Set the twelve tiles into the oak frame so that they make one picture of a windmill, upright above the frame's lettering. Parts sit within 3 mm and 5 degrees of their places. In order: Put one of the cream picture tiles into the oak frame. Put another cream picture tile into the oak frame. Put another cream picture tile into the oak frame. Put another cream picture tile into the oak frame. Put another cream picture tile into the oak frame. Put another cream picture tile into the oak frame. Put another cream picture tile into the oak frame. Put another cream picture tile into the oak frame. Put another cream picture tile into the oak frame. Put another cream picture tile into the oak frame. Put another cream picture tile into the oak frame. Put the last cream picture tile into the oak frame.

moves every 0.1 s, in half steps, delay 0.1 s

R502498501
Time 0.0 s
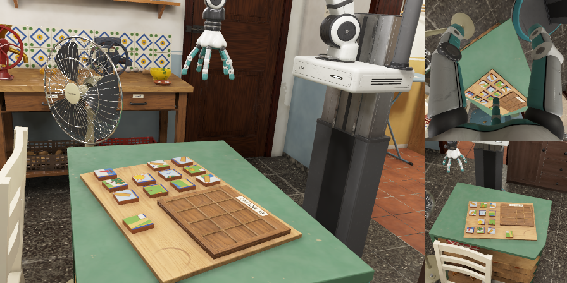C518 R500553605500600500545500411158t500410647i585472647m553573647r447573647l415472647e579426613

B502504500
B507513500
B513525500
B519537500
B524546500
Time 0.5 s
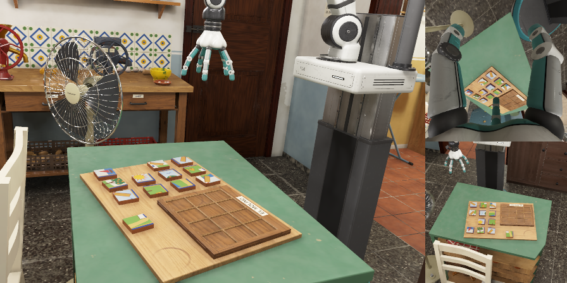C518 R500553595500600500545500411158t500410647i585472647m553573647r447573647l415472647e579426602

B527551500
B528553500
B527551500
B524546501
B520538501
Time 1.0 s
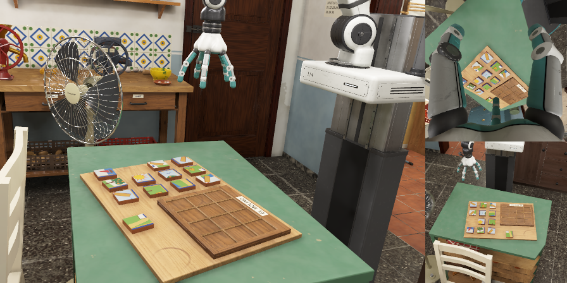C518 R499553559500600501545501411158t500410647i585472647m553573647r447573647l415472647e578426570

B515528500
B508516500
hold
hold
hold
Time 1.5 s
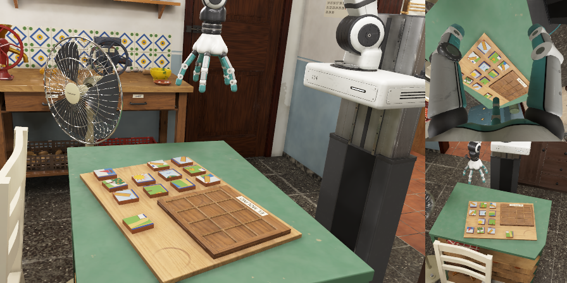C518 R499553554500600500545500411158t500410647i585472647m553573647r447573647l415472647e578426561

hold
hold
hold
hold
R503498504
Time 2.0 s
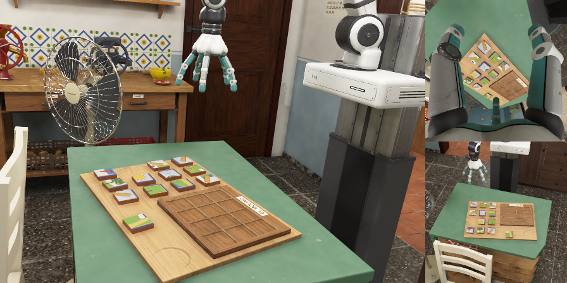C518 R499553553500600500545500411158t500410647i585472647m553573647r447573647l415472647e578426561

hold
hold
R502500501
R502510501e500510500
R502524501e500526500
R502536501e500538500
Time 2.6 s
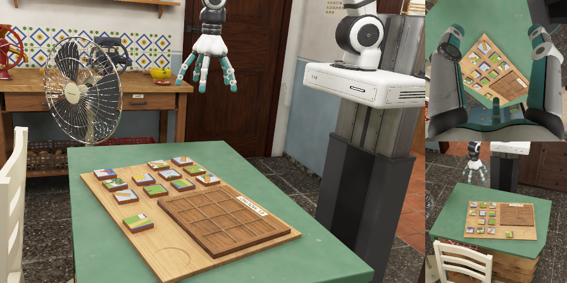C518 R499555553500600500545500411158t500410647i585472647m553573647r447573647l415472647e577429561

R502544501e497542501
R503548504e496542500
R503542504e497540501
R502538501e500540500
R502540501e500542500
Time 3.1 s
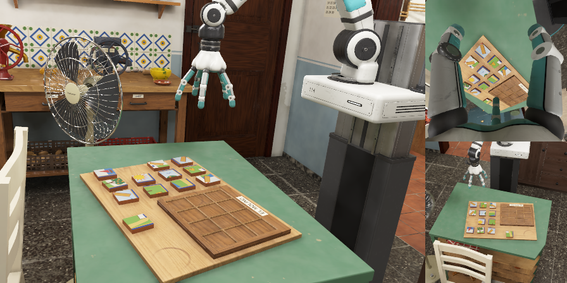C518 R499568553500600500545500411158t500410647i585472647m553573647r447573647l415472647e577440561

R502540501e500542500
R502540501e500540500
R504536502e502538501
R504536502e502538501
R501534503e502540501
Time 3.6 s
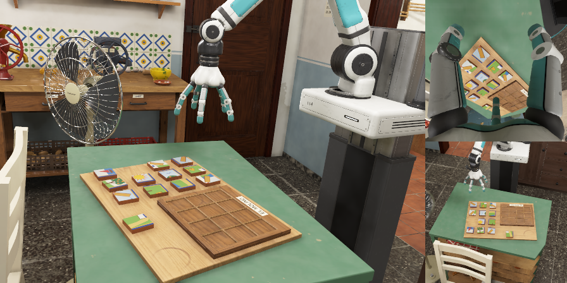C518 R499578553500600500545500411158t500410647i585472647m553573647r447573647l415472647e577452561

R502534501e503540499
R502526501e506536501
R502512501e506520501
hold
hold
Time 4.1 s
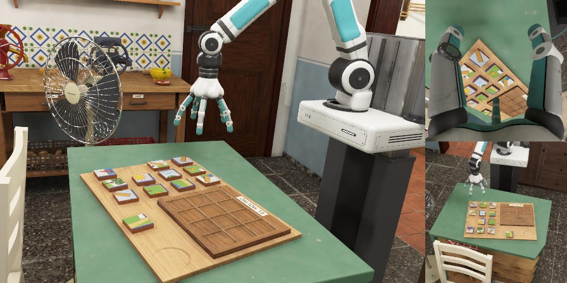C518 R499585553500600500545500411158t500410647i585472647m553573647r447573647l415472647e578459561

hold
hold
Rt500502500i504499498m498498500r502498500l496499498
Rt500506501i514495492m495494502r505494502l486495492
Rt500523506i516495491m488484505r512484505l484495491
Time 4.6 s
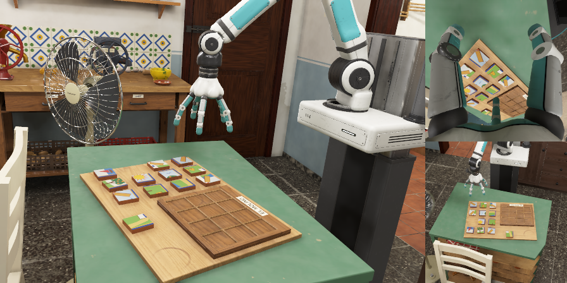C518 R499585553500600500545500411158t500411647i587472646m552571647r448571647l413472646e578459561

Rt500523506i516495490m488484505r512484505l484495490
Rt500520504i514496490m488483504r512483504l486496490
Rt500511501i511496491m489485502r511485502l489496491
Rt500507499m492488500r508488500
Rt500506499m494491499r506491499
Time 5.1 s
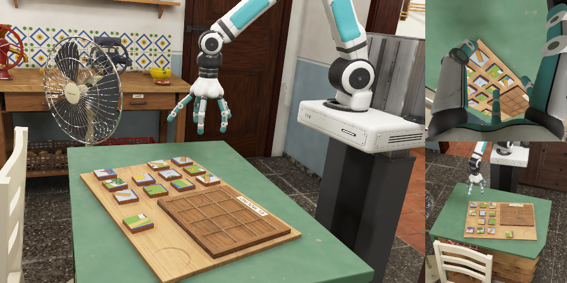C518 R499585553500600500545500411105t500439653i609464632m535549653r465549653l391464632e578459561

Rt500507498m496494498r504494498
Rt500510497i501500499m496494498r504494498l499500499
Rt500512496m496494498r504494498
Rt500510496m496494498r504494498
Rm496495498r504495498
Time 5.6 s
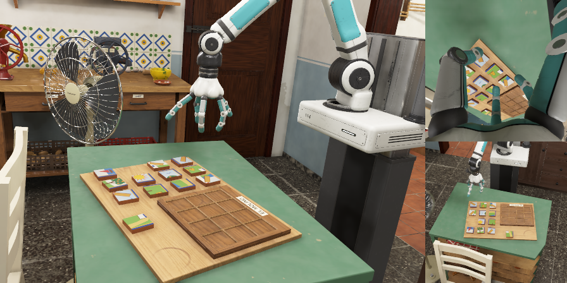C518 R499585553500600500545500411076t500455648i612464629m527538650r473538650l388464629e578459561

Rm497495497r503495497
R503498504m498497498r502497498
R503496504
hold
hold
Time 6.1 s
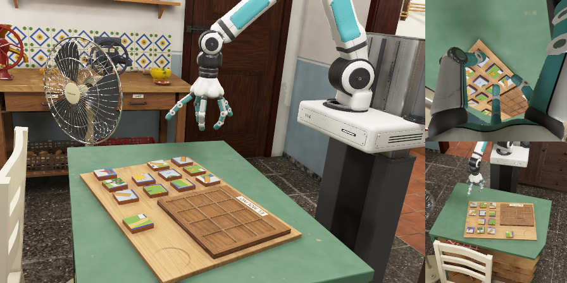C518 R499585553500600500545500411067t500457647i612464629m524533647r476533647l388464629e578459561

hold
R500530491500498500500
R498560478500496500500
R492572459500492500500
R488572439500488500500
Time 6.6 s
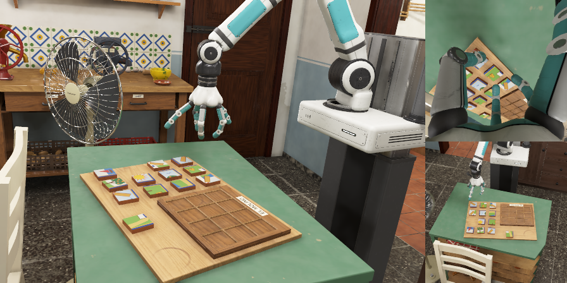C518 R498598546500600501549500413067t500457647i612464629m524533647r476533647l388464629e571462558

R486564429499486502500
R487552432499488502500
R492536452497492501500
R496522473497494501500
R498510487
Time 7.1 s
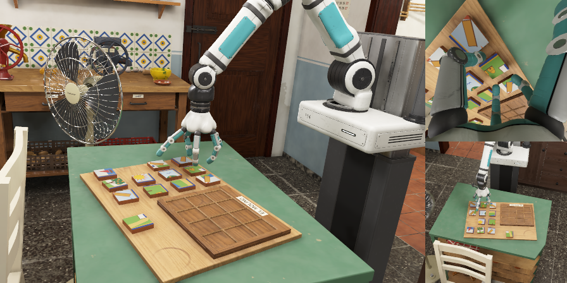C518 R495609533500600500556500417067t500457647i612464629m524533647r476533647l388464629e560470551

R499504493500498500500
hold
R500498500
R500498500
hold
hold
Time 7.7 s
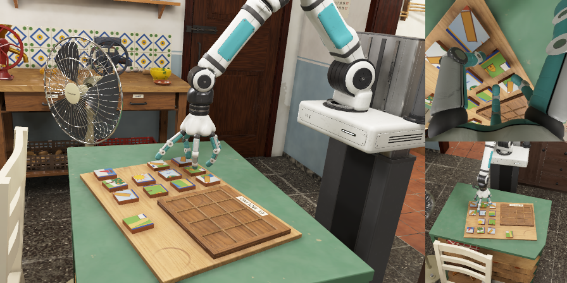C518 R494610531500600500557500418067t500457647i612464629m524533647r476533647l388464629e560471550

hold
R502506501
R500516500
R500524500
R502526501
R502520501
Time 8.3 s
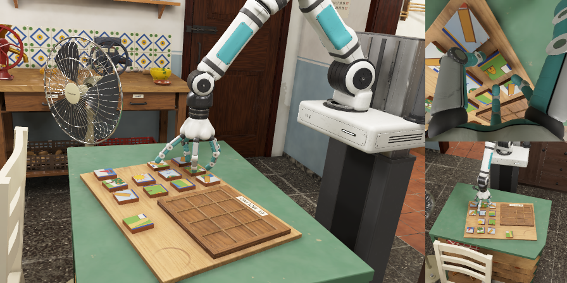C518 R494615531500600500557500418067t500457647i612464629m524533647r476533647l388464629e557474549

R502512501
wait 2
R501498503
hold
Rt500508500m496495500r504495500
hold
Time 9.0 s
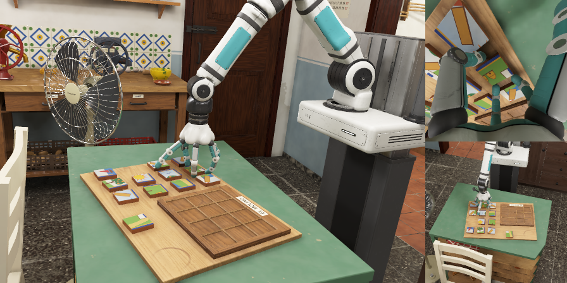C518 R494616531500600500557500418067t500457647i612464629m524533647r476533647l388464629e556474549

hold
Rt500505499m498497499r502497499
Rt500507499m497496499r503496499
Rt500509498m496494498r504494498
Rt500511497m495493497r505493497
Rt500512496m495491496r505491496
Rt500512496m494490496r506490496
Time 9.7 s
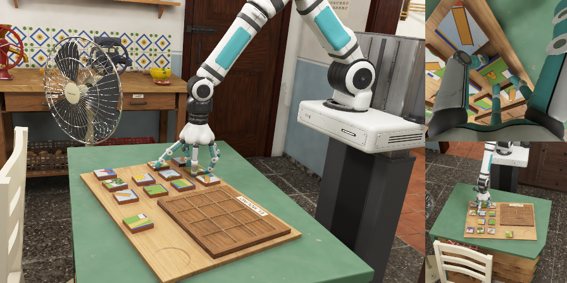C518 R494616531500600500557500418056t500464647i612464629m521529647r479529647l388464629e556474549

Rt500513495m494489496r506489496
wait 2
R502482501
R503466499500502500500
R507460488500510500500
R513464473500524500500
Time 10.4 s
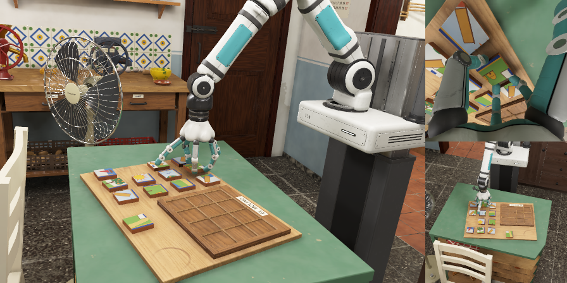C518 R495612531500600500556500417055t500464647i612464629m520529647r480529647l388464629e559472549

R526470444500548500500
R539478419500568500500
R543488407500576500500
R545496408500578500500
R544498410498578499500
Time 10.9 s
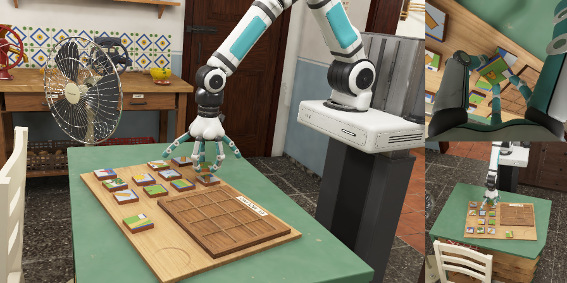C518 R505606508500600501496501400055t500464647i612464629m520529647r480529647l388464629e566469540

R542500409498578499500
R542502409498578499500
R542506409500578500500
R542510414500576500500
R531512435497558501500
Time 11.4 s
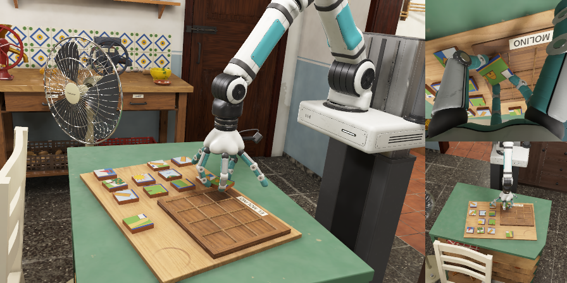C518 R515608485500600501435501424055t500464647i612464629m520529647r480529647l388464629e570472528

R520512463497536501500
R510506482498520499500
R505502491498510499500
hold
R503498499500502500500
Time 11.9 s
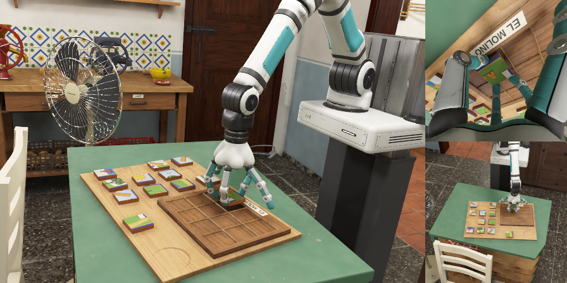C518 R519610476500600500418500443055t500464647i612464629m520529647r480529647l388464629e571474524

hold
hold
R501498503
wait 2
R501502503
R500504504
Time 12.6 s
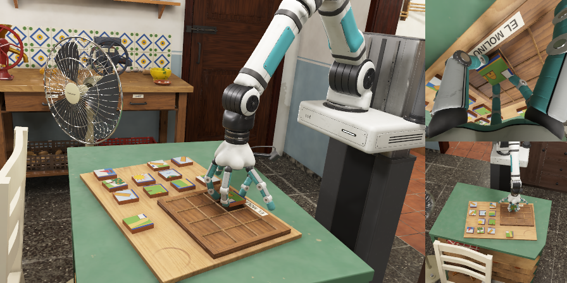C518 R519611476500600500417500444055t500464647i612464629m520529647r480529647l388464629e570474524

R500508504
R501510503
R501508503
R501504503
hold
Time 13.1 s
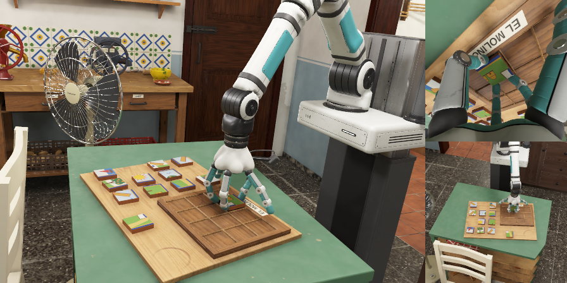C518 R519613476500600500417500444055t500464647i612464629m520529647r480529647l388464629e569475523

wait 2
Rt500489500m504506500r496506500
Rt500484499m506509500r494509500
Rt500481499m507509500r493509500
Rt500494500m503504500r497504500
Rt500505500m499498500r501498500
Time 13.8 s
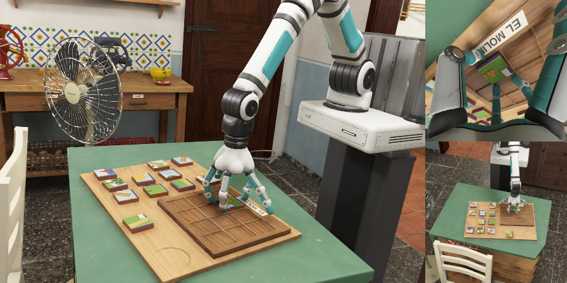C518 R519613476500600500417500444080t500447646i612464629m526537647r474537647l388464629e569475523

Rt500510500
Rm498497500r502497500
Rm499498500r501498500
hold
Rt500501500
hold
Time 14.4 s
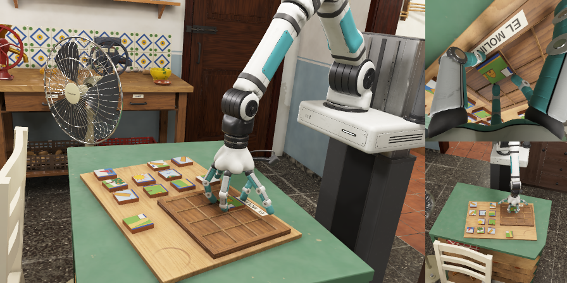C518 R519613476500600500417500444067t500457647i612464629m524533647r476533647l388464629e569475523

hold
R502484501
R499472502
R492472511
R479476523
R454482539
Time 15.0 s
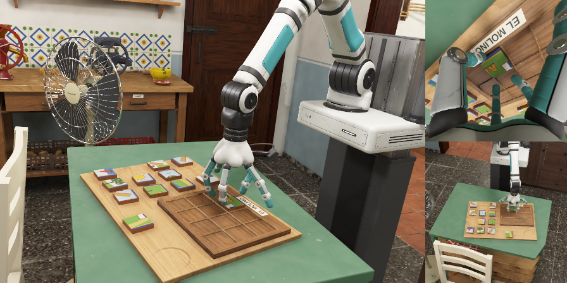C518 R517608478500600500417500444067t500457647i612464629m524533647r476533647l388464629e570473526

R431486556
R417492569
R412500575
R414510574
R421516566
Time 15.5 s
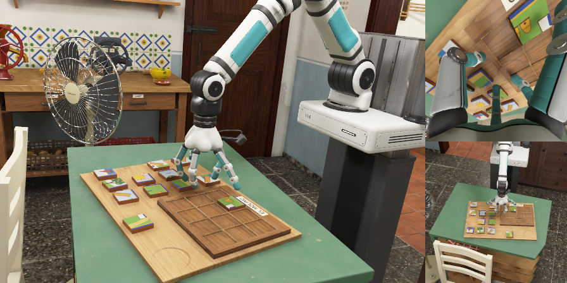C518 R495607496500600500417500444067t500457647i612464629m524533647r476533647l388464629e560476534

R446518546
R472516526
R489510512
R494504506
hold
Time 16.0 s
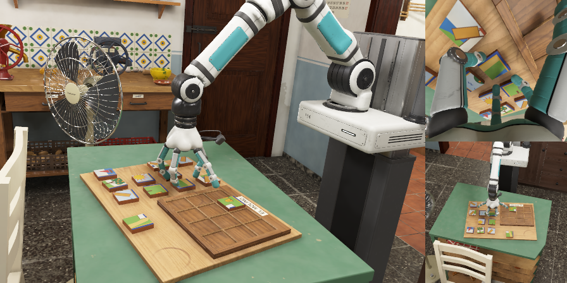C518 R486611503500600500417500444067t500457647i612464629m524533647r476533647l388464629e554481536

hold
hold
R502504501
R502510501
R501516503
R501518503
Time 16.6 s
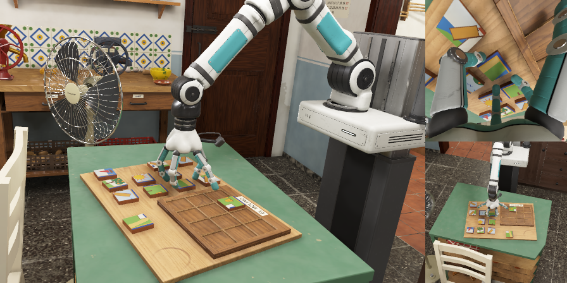C518 R486615503500600500417500444067t500457647i612464629m524533647r476533647l388464629e553482535

R501514503
R501506503
hold
hold
Rt500508500m496495500r503495500
R502500501
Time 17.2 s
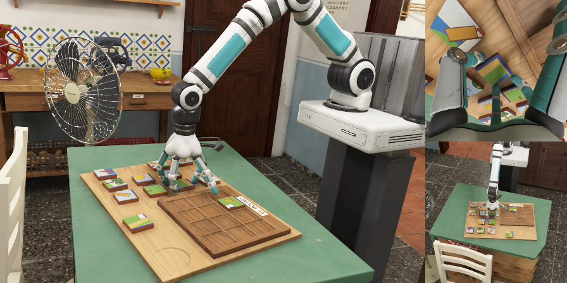C518 R486616503500600500417500444065t500459647i612464629m523532647r477532647l388464629e552483535

Rm497496500r503496500
Rt500505500m498497500r502497500
R501498503t500507499m498495499r503496499
Rt500509498m497493499r504494499
Rt500511497m497492498r505492498
Rt500512497m496491498r506491498
Rt500513496m496490497r506490497
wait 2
R502484501
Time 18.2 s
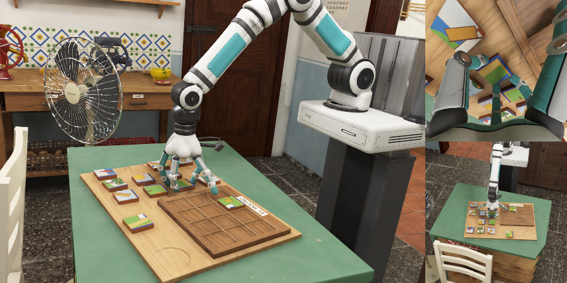C518 R486616503500600500417500444055t500464648i612464629m521529647r480529648l388464629e552483535

R503466499
R511460492
R522464480
R542470459
R563476439
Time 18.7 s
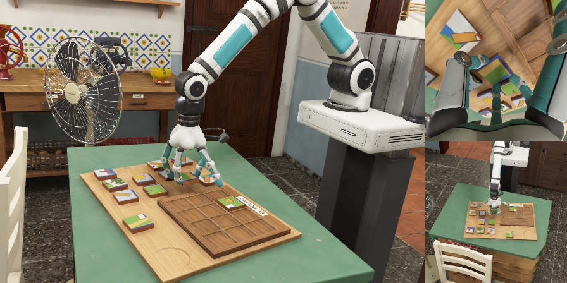C518 R493607496500600500417500444055t500464648i612464629m521529647r480529648l388464629e558477534

R579486422
R585494414
R586498412
R587498415
R587498415
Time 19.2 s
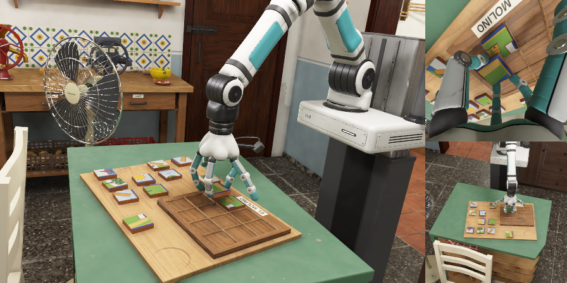C518 R514606474500600501417500444055t500464648i612464629m521529647r480529648l388464629e570474524

R585500414
R581506418
R572512430
R551514452
R528510474
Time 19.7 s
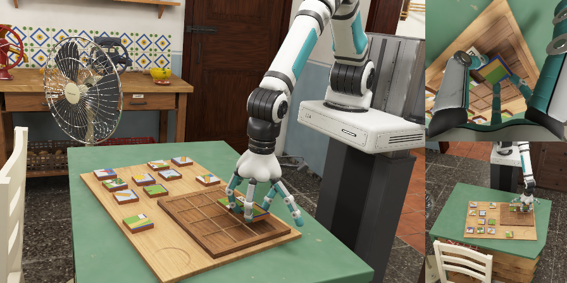C518 R534609453500600501417500444055t500464648i612464629m521529647r480529648l388464629e578477514

R513506489
R505502498
R502500501
hold
hold
hold
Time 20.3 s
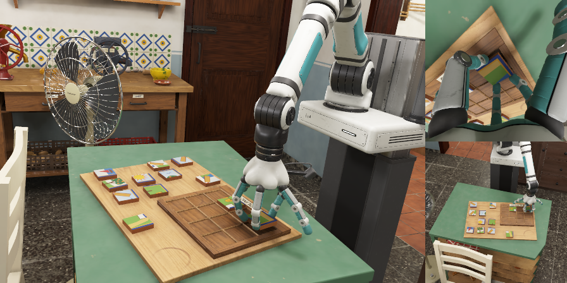C518 R536610452500600500417500444055t500464648i612464629m521529647r480529648l388464629e578477513

hold
hold
R500496504
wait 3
R501500503500502500500
R501504503500504500500
R501510503
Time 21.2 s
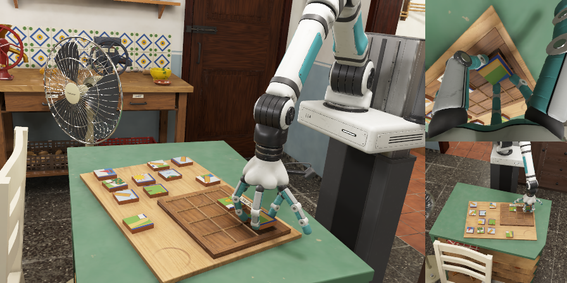C518 R536611452500600500416500445055t500464648i612464629m521529647r480529648l388464629e578478513

R501512503
R501508503
R501504503
hold
hold
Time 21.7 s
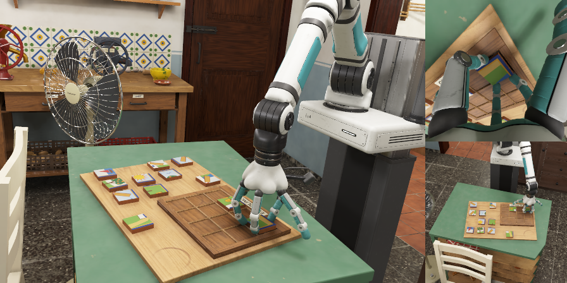C518 R536613452500600500416500445055t500464648i612464629m521529647r480529648l388464629e577479512

hold
Rt500487499m504506500r496506500
Rt500481499m507509500r493509500
Rt500482498r493509500
Rt500494500m502504500r497504500
Rt500506500m498498499r501498499
Rt500510500r502496499
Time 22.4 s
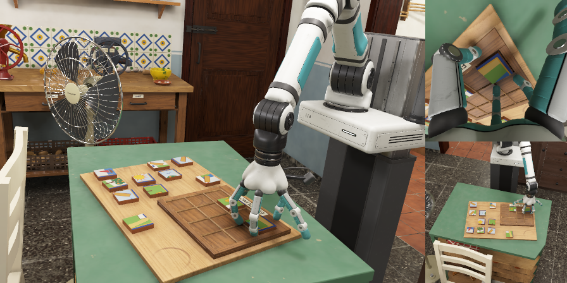C518 R536613452500600500416500445080t500447647i612464629m527537647r474537648l388464629e577479512

Rt500508500
hold
Rt500502500m499499500
hold
hold
R501484503
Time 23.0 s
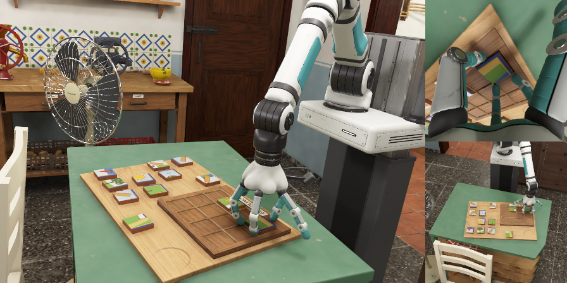C518 R536613452500600500416500445068t500457647i612464629m524533647r476534647l388464629e577479512

R498472504
R490470510
R478476520
R453480536
R428484552500502500500
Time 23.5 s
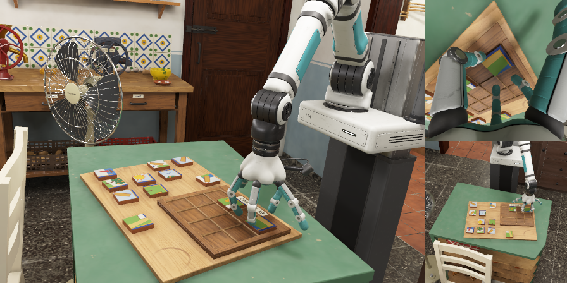C518 R532607455500600500416500445068t500457647i612464629m524533647r476534647l388464629e576476516

R413490564
R406496569500502500500
R403498570
R402498572499502502500
R404500573499504502500
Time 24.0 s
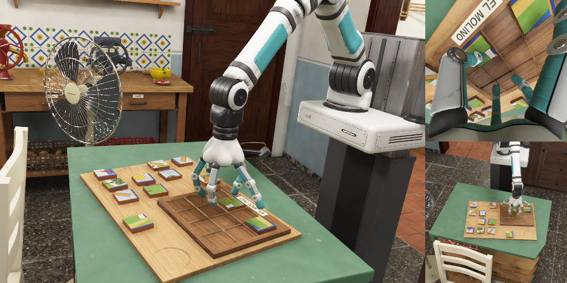C518 R504606474500600500415500447068t500457647i612464629m524533647r476534647l388464629e564478524

R404498573
R405498571
R405498571502502501500
R402500572
R405502571499502502500
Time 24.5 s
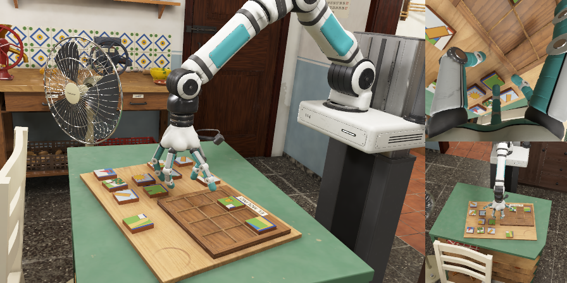C518 R479606492501600500414500449068t500457647i612464629m524533647r476534647l388464629e551486533

R411510568499502502500
R419516561
R443518542502502501500
R469518524
R487510511
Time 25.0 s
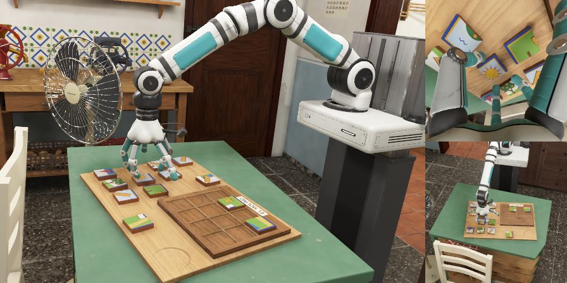C518 R458610507501600500413501450068t500457647i612464629m524533647r476534647l388464629e541497538

R497504505
R499500502499500502500
hold
R502498501
hold
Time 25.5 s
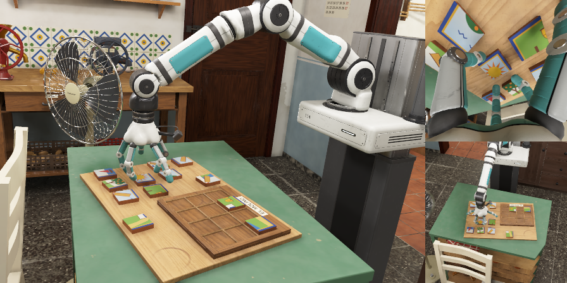C518 R457611508500600500413500450068t500457647i612464629m524533647r476534647l388464629e540498538

hold
hold
hold
R502498501
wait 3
R502502501
R502510501
R502516501
R501518503
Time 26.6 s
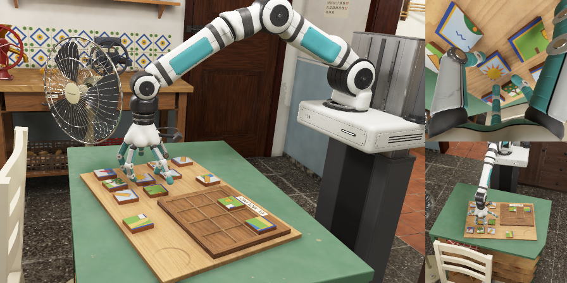C518 R457614507500600500413500450068t500457647i612464629m524533647r476534647l388464629e540499538

R501514503
R501508503
hold
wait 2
R502498501t500509500m496495500r504494500
hold
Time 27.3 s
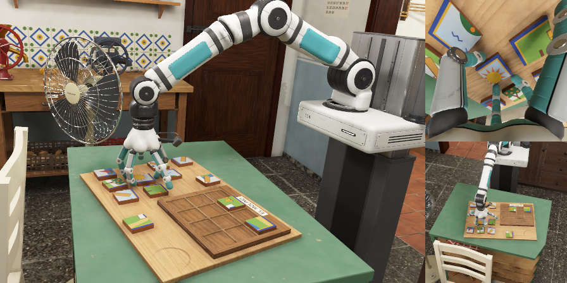C518 R457616507500600500413500450067t500457647i612464629m524533647r476533647l388464629e539500538

hold
Rt500505500m498497500r502497500
Rt500507499m497495499r503495499
Rt500509498m496493498r504494498
Rt500510497m495491498r504492498
Rt500511496m495490497r505491497
Rt500512494m494489496r505490496
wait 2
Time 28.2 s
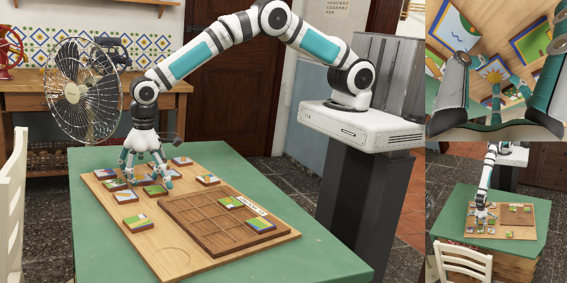C518 R457616507500600500413500450055t500464647i612464629m521529647r479529647l388464629e539501538

hold
R502480501
R504464500500502500500
R509460491500506500500
R521464477500514500500
